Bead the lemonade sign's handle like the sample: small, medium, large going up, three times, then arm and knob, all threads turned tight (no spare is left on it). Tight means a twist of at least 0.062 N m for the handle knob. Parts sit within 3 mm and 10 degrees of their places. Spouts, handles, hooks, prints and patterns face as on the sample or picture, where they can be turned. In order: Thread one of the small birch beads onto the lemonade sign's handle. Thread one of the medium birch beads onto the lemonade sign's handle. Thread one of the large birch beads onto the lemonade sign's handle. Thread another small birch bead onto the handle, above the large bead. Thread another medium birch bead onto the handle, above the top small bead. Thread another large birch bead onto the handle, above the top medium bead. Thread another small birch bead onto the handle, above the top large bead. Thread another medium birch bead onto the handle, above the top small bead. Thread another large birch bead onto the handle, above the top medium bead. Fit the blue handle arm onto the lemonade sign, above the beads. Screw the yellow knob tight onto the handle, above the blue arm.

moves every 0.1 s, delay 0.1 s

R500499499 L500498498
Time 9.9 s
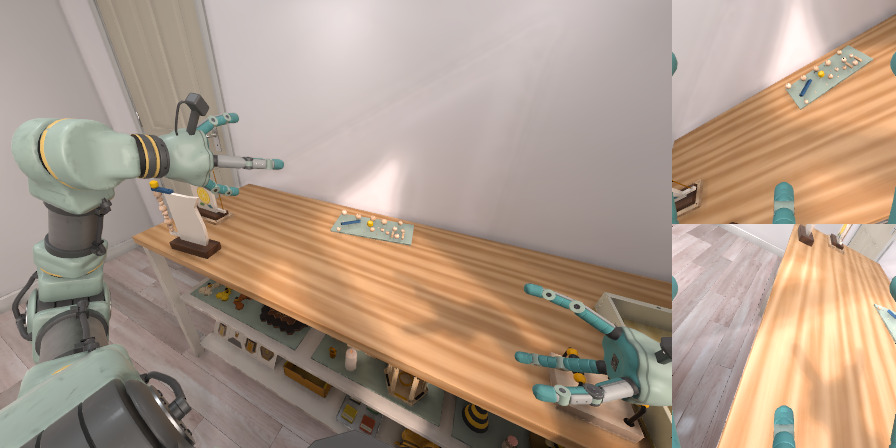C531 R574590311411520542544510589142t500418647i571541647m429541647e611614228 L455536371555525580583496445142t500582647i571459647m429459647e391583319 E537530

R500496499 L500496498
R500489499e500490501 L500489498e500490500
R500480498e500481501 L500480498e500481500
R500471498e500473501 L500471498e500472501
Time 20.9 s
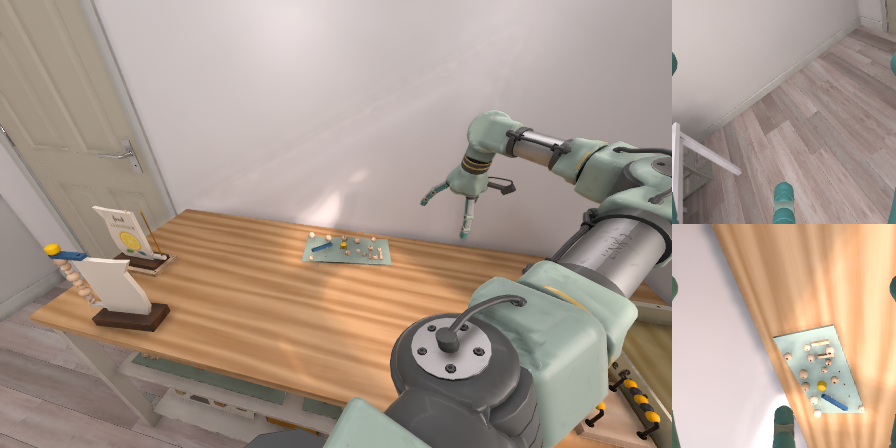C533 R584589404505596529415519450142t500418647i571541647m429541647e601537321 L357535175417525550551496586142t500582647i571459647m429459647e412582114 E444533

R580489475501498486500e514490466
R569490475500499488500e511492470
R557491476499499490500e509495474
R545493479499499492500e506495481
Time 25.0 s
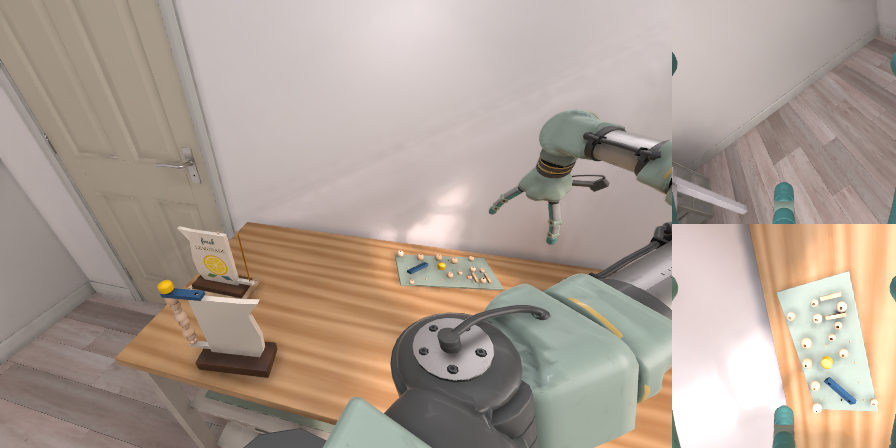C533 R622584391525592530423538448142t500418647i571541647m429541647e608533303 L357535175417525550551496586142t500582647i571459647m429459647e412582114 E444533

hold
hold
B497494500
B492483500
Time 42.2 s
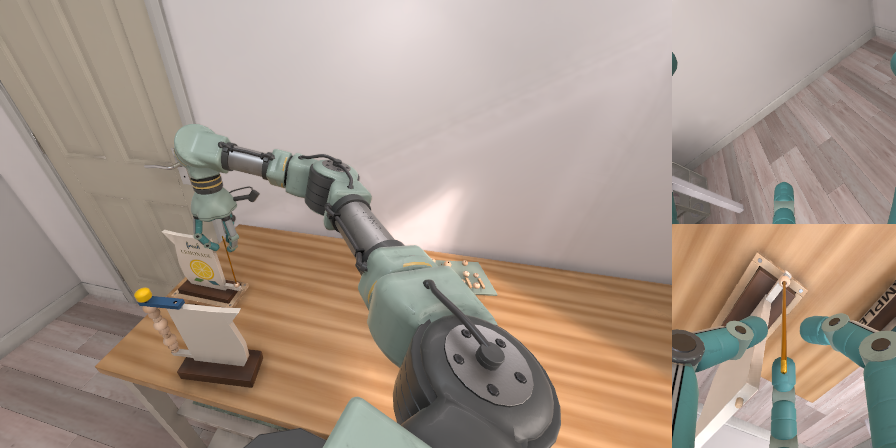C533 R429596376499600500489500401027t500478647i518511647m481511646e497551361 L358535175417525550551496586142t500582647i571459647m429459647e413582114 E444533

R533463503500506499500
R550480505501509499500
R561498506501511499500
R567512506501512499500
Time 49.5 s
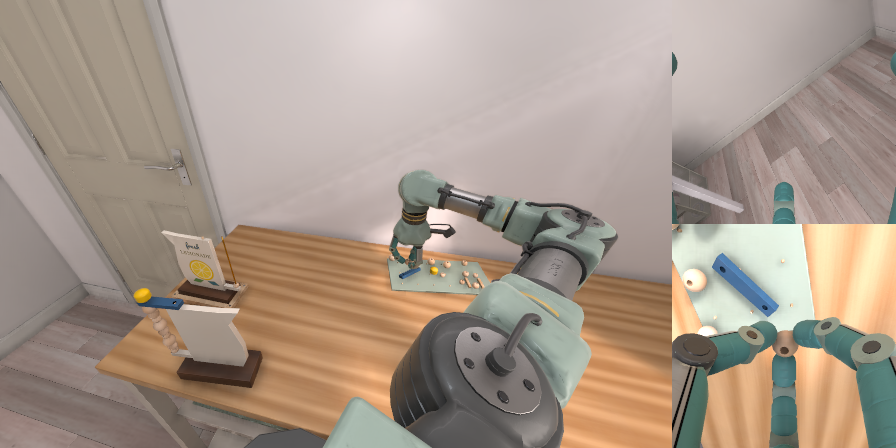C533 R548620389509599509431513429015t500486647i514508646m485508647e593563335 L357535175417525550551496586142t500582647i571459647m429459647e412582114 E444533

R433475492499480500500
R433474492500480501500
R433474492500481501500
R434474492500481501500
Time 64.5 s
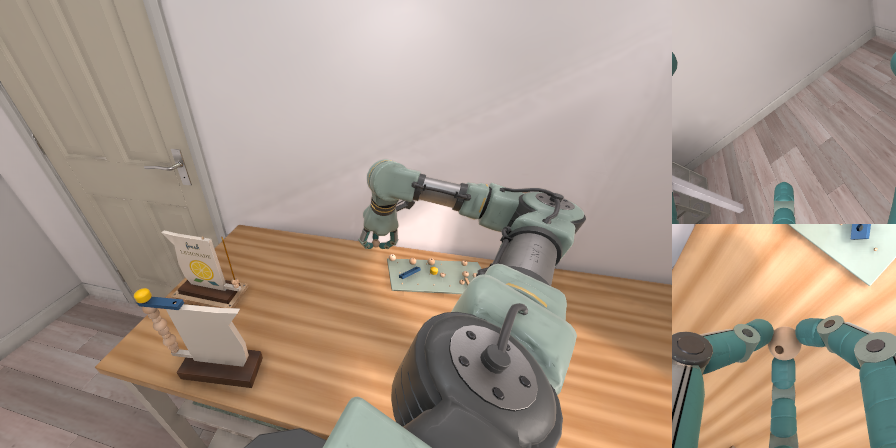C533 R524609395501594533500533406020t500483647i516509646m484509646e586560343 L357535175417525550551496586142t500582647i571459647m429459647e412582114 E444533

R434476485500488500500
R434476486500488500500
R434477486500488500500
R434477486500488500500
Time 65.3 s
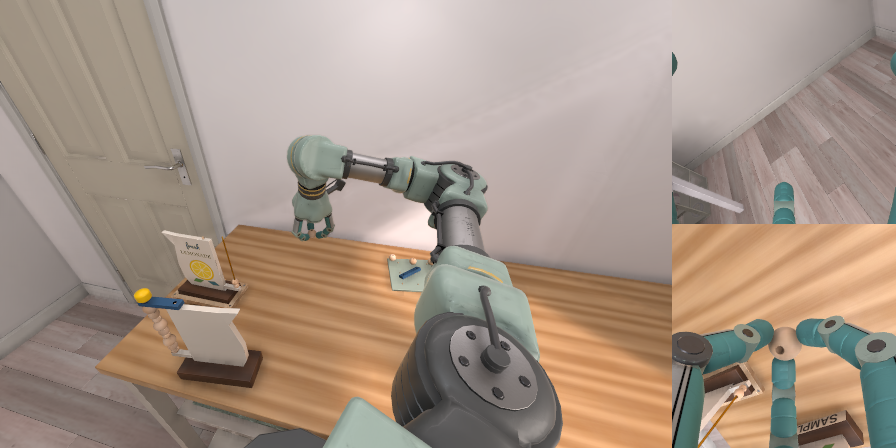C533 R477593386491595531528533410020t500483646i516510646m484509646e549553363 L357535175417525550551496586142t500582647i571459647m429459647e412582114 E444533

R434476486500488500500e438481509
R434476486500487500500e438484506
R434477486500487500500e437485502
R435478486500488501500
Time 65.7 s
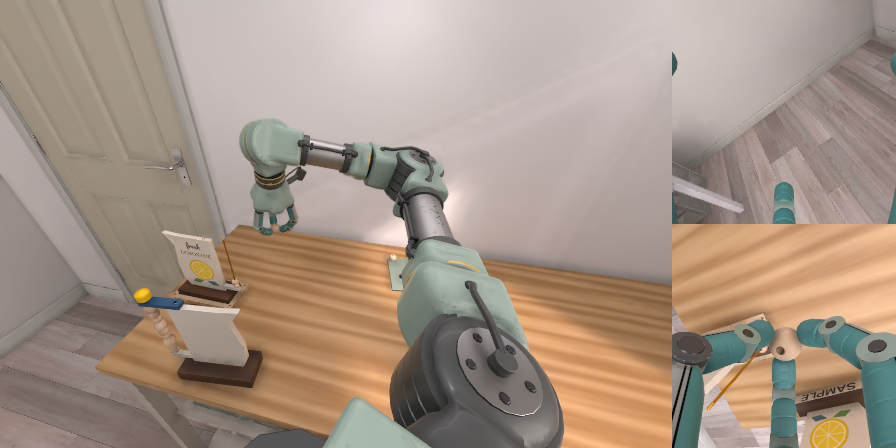C533 R458587382488595530538532414020t500483646i516510646m484509646e533548365 L357535175417525550551496586142t500582647i571459647m429459647e412582114 E444533

R437482487500488501500
R444489488501490501500
R456498491501492501500
R471504493
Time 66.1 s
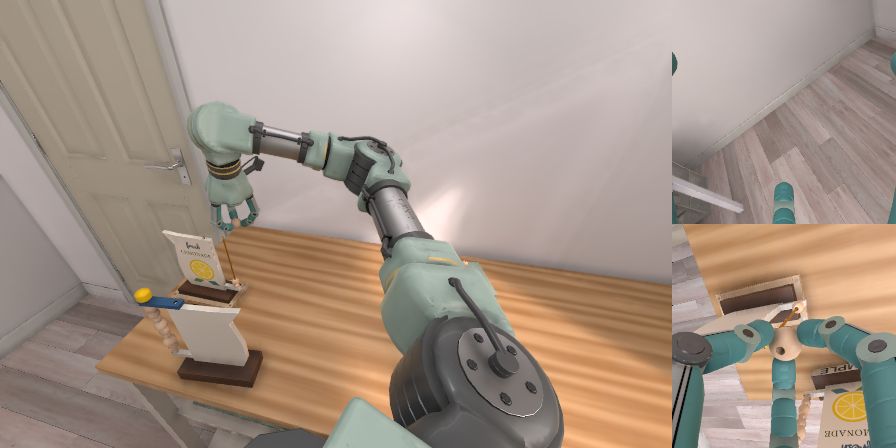C533 R434581377483595528551532420020t500483646i516510646m484509646e511544364 L358535175417525550551496586142t500582647i571459647m429459647e413582114 E444533

R486507497
R496505499500499500500
hold
hold
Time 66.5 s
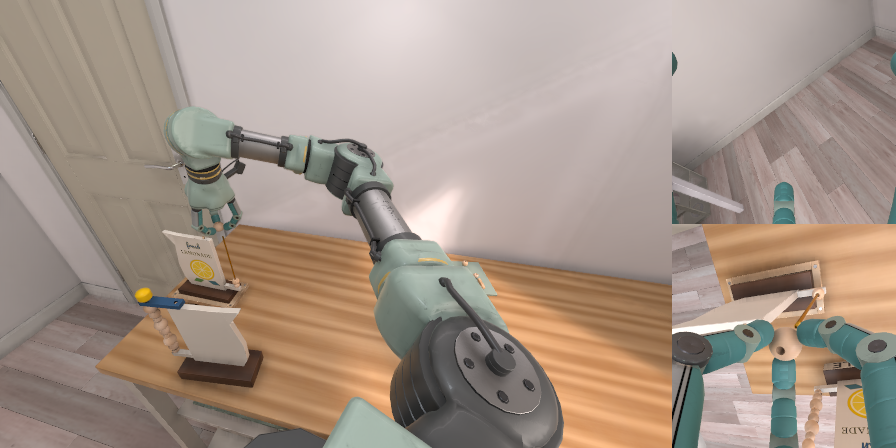C533 R429583376482594527553533422020t500483646i516510646m484509646e507545363 L358535175417525550551496586142t500582647i571459647m429459647e413582114 E444533

hold
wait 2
R502499500t500503499i496497499m505497498
hold
hold
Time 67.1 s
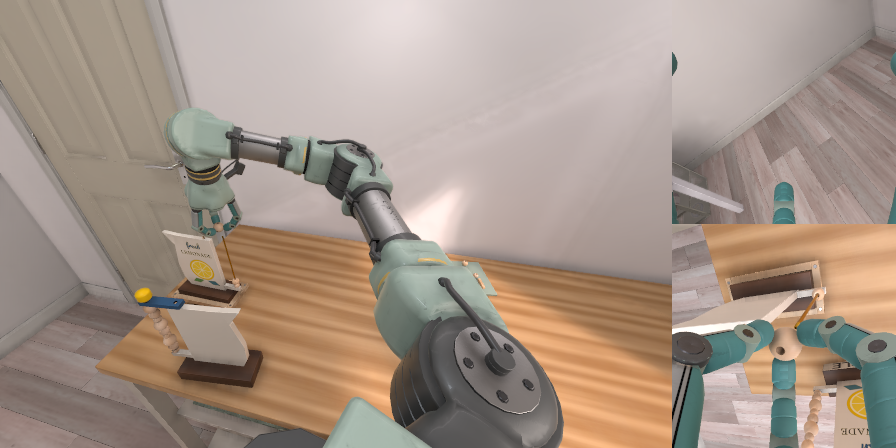C533 R429583376482595527553533422020t500483647i516510646m484509646e507546363 L358535175417525550551496586142t500582647i571459647m429459647e413582114 E444533

R503504501
R504508501
R503511501
R503510501
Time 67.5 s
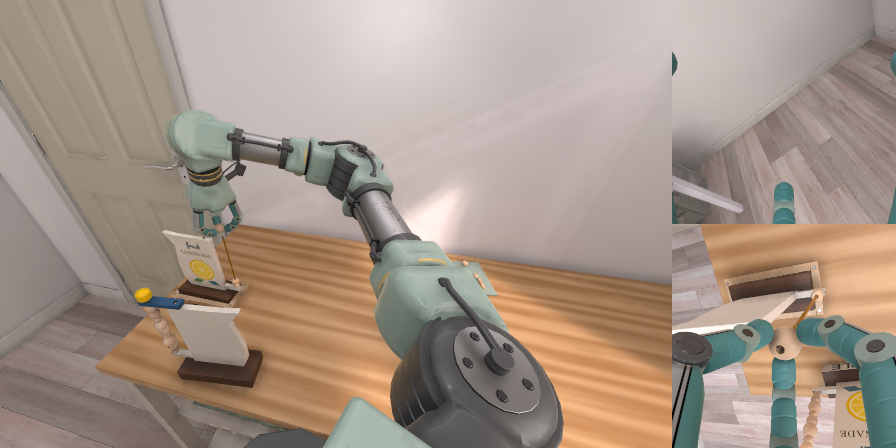C533 R429585376482594527553533422020t500483647i516509647m484509646e508547364 L358535175417525550551496586142t500582647i571459647m429459647e413582114 E444533

R502509500
R502509500
R501513500
R501519500
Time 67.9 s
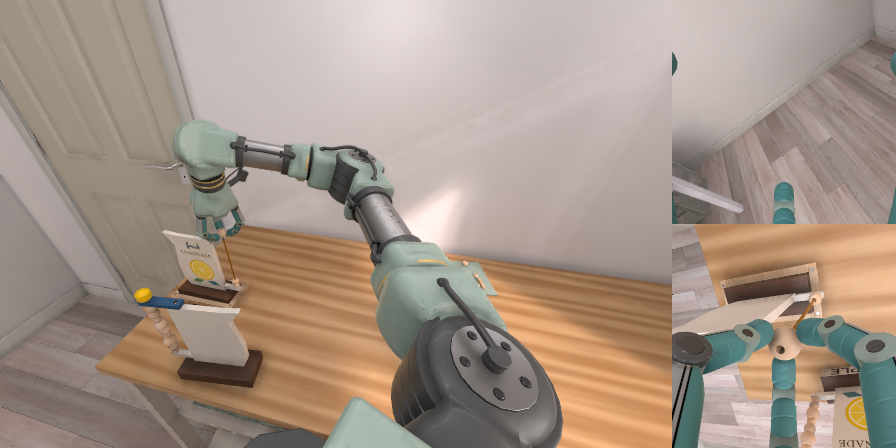C533 R429588376482594527553533422020t500483647i516509647m484509646e509549364 L358535175417525550551496586142t500582647i571459647m429459647e412582114 E444533

R501524500
R502526500
R502525500
R502521500
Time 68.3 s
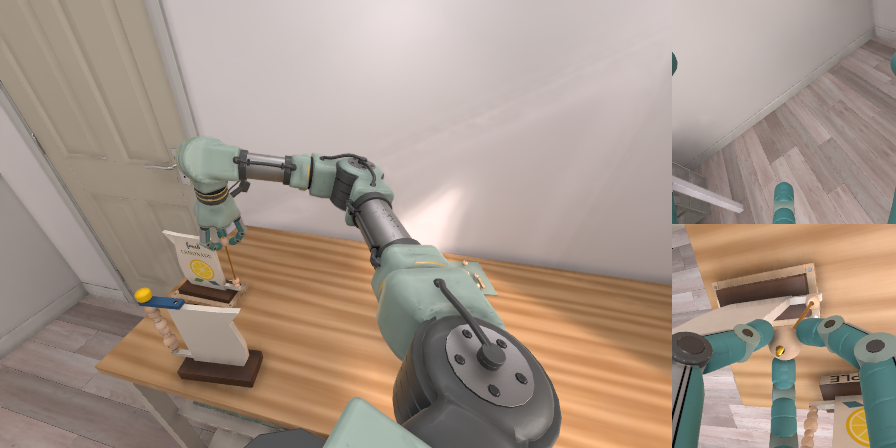C533 R429596376482595527553533422020t500483647i516509647m484509646e509554365 L358535175417525550551496586142t500582647i571459647m429459647e412582114 E444533

R501514500
hold
hold
hold
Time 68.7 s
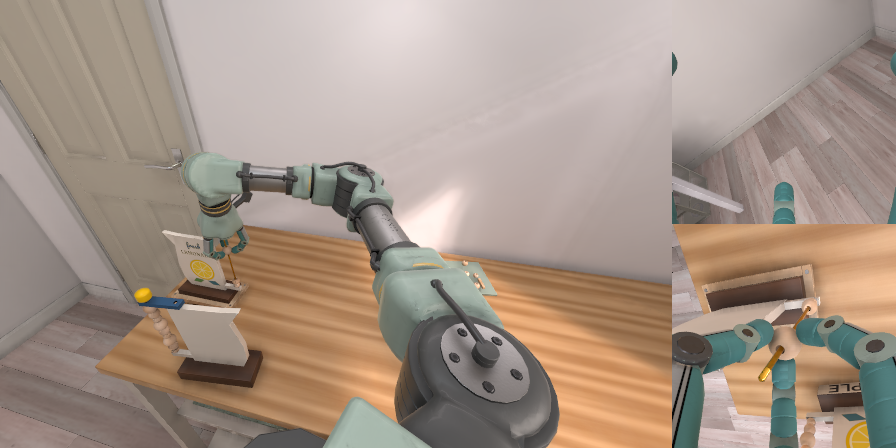C533 R429601376482595527553533422020t500483647i516509647m484509646e510556365 L358535175417525550551496586142t500582647i571459647m429459647e412582114 E444533

hold
R501498499t500502499i498499499m502499499
R501497499t500500501i499500500m501500500
Rt500498500i501501500m499501500
R501496500t500497500i503501500m497501500
Ri502501500
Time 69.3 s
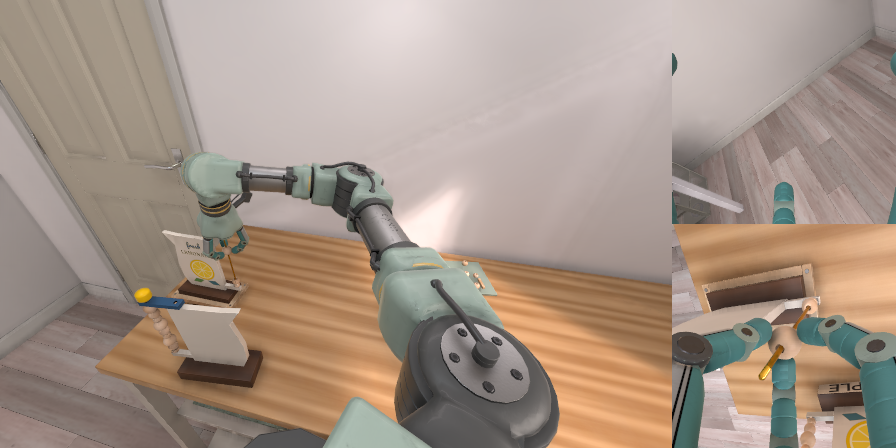C533 R429601376482595527553533422023t500481647i517510647m483510647e509556365 L358535175417525550551496586142t500582647i571459647m429459647e412582114 E444533

R501495500
R502490500t500499500m501500500
R502483500m501500500
R501469500
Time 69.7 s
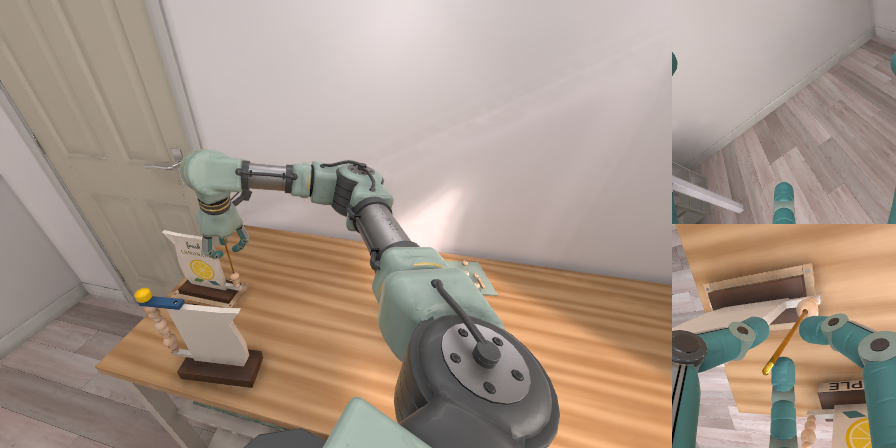C533 R429598376482595527553533422026t500479647i518510647m482510647e509554365 L358535175417525550551496586142t500582647i571459647m429459647e412582114 E444533

R504459500
R518457502499502500500
R536466504498504500500
R554484508497506499500
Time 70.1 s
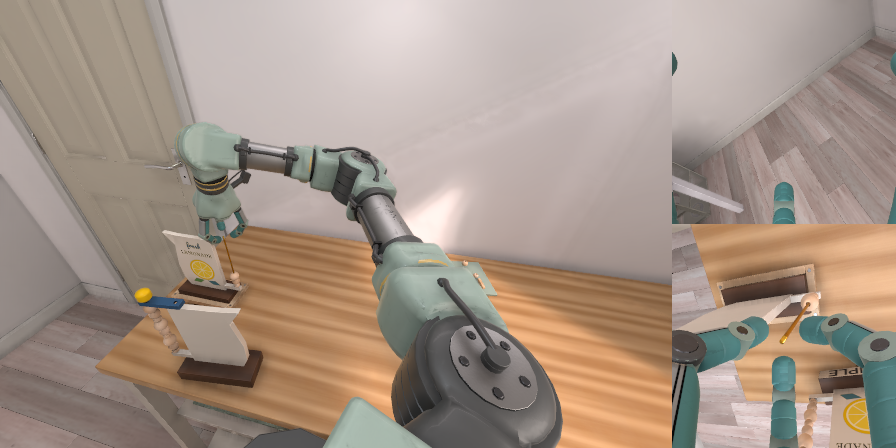C533 R432587377482595527553532421026t500479647i518510647m482510647e510549364 L358535175417525550551496586142t500582647i571459647m429459647e413582114 E444533

R564500509497506499500
R568512510496507499500
R569518510496507499500
R568520509495508498500
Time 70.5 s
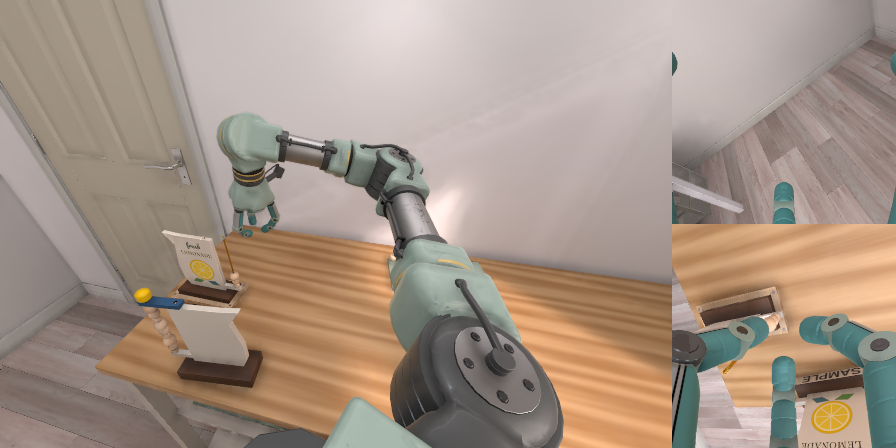C533 R455588380485596524546529416026t500479647i518510647m482510647e532549365 L358535175417525550551496586142t500582647i571459647m429459647e412582114 E444533

R568520509495507498500
R568520509496507498500
R568520509496507499500
R568520509496508499500
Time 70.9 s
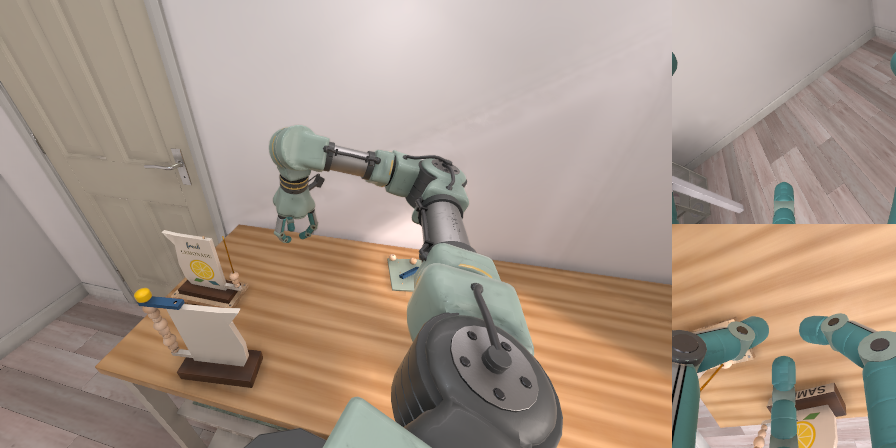C533 R474594383488597521540524412026t500479647i518510647m482510647e547553363 L357535175417525550551496586142t500582647i571459647m429459647e412582114 E444533

R569520509496508499500
R568520509496507499500
R568520509496507498500
R568520509496507498500
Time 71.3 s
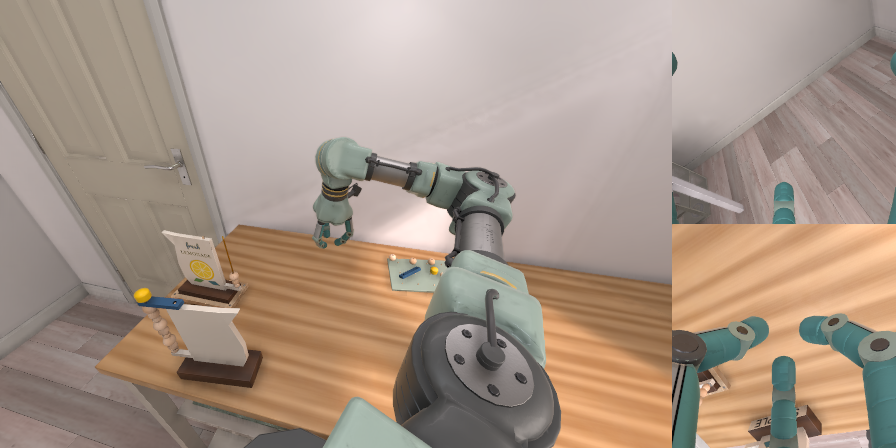C533 R500602387491598517532519407026t500479647i518510647m482510647e570556354 L357535175417525550551496586142t500582647i571459647m429459647e412582114 E444533

R568520509496508498500
R568520509496508499500e541505471
R568520509496507499500e536507471 Le500499499
R568520508496507499500e531507471
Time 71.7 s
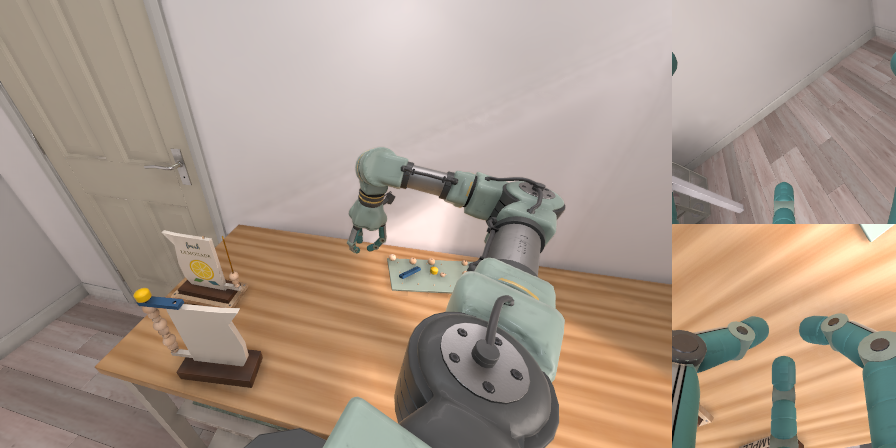C533 R519608389494599513524514404026t500479647i518510647m482510647e581557347 L357534175417525550551496586142t500582647i571459647m429459647e412582114 E444533

R568520509496507499500e528506473
R568520509496508499500e525505474
R568520509496508499500e521506477
R568520508496507498500e518506479
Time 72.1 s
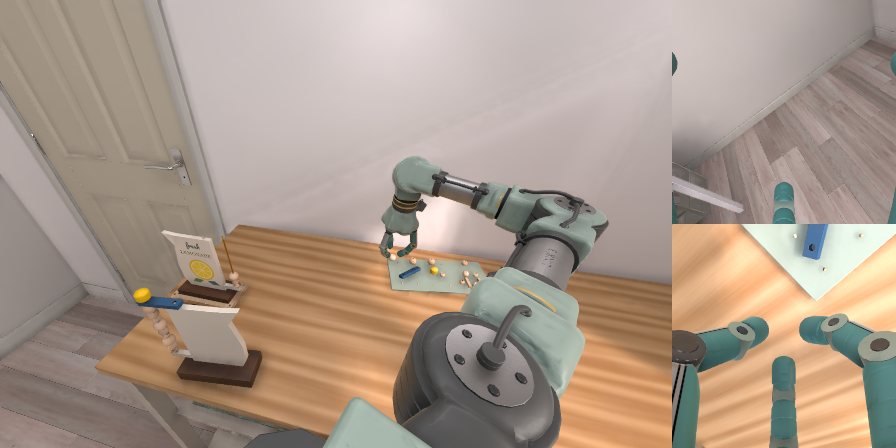C533 R542616393496600509516509402026t500479647i518510647m482510647e591559338 L357535175417525550551496586142t500582647i571459647m429459647e412582114 E444533

R568520508496507498500e514506483
R568520509496507498500e511508485
R567521509496508499500
R565523508497507499500
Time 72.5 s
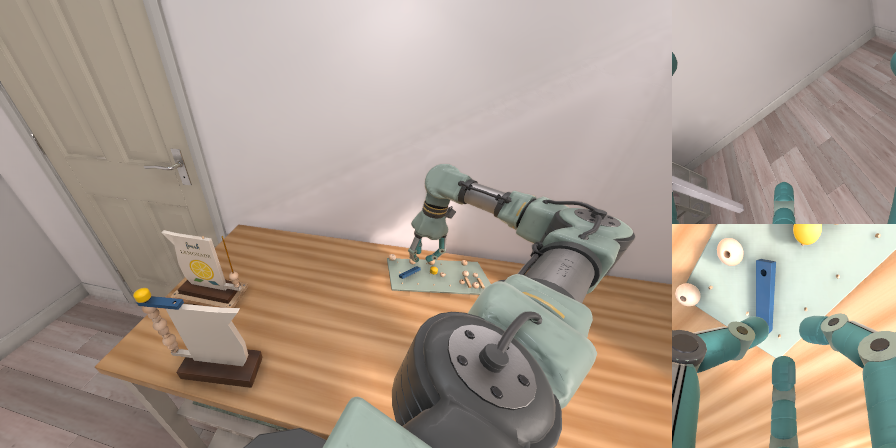C533 R564623396498600504508504400026t500479647i518510647m482510647e597562331 L357535175417525550551496586142t500582647i571459647m429459647e412582114 E444533

R559525507497507499500
R542527505498505498500
R524527502498504499500
R509522500
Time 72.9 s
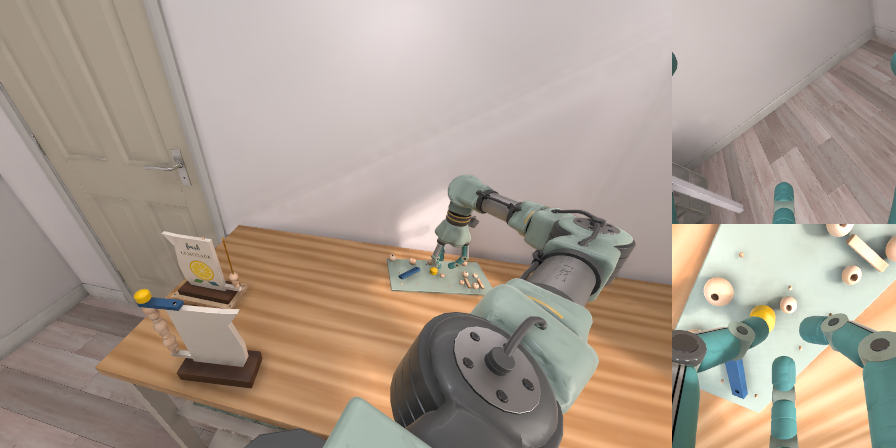C533 R582633398499600500501500400026t500479647i518510647m482510647e597565330 L357535175417525550551496586142t500582647i571459647m429459647e412582114 E444533

R503514500
hold
hold
hold
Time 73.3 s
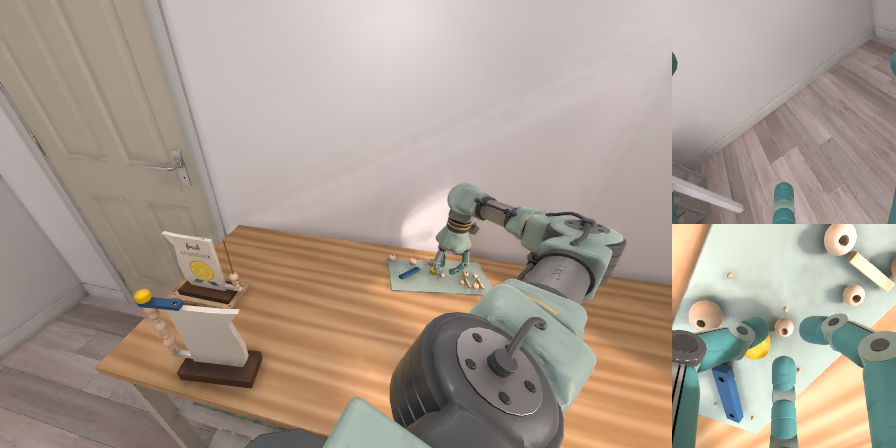C533 R583637399500600500500500400026t500479647i518510647m482510647e597566331 L357535175417525550551496586142t500582647i571459647m429459647e412582114 E444533

hold
hold
hold
R500498498
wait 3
R499504499
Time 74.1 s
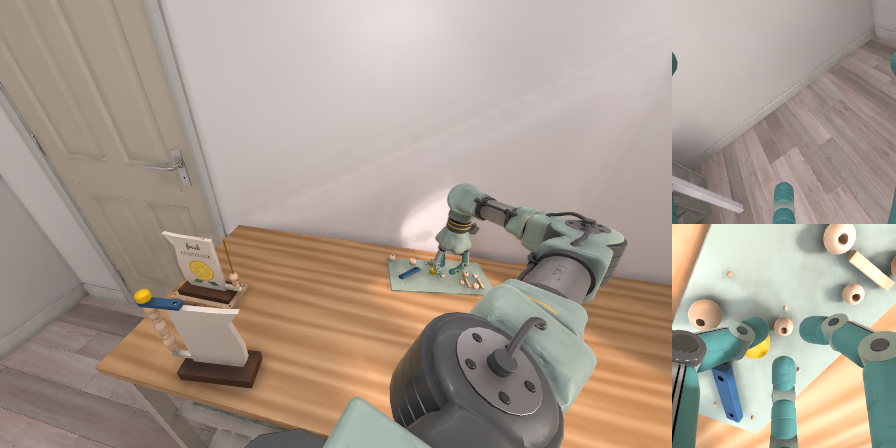C533 R583637398500600500500500400026t500479647i518510647m482510647e597566331 L357535175417525550551496586142t500582647i571459647m429459647e412582114 E444533

R499509499
R499513499501500499500e499507501
R499514499e499507501
R500511499e499508501
